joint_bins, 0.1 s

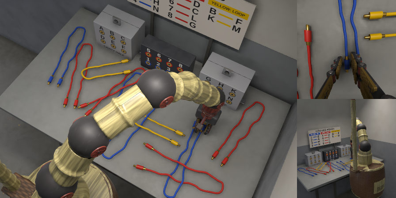R joints 27 37 26 80 0 37 -27, 599 -285 20, -1 1 -100, 0 100 1, 26. Torso joints 257. Base. Camera -112 -385 1450, 44 23 -87, 50 -86 2

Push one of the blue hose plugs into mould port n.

128 128 128 128 128 128 128 1 128 128 128 128
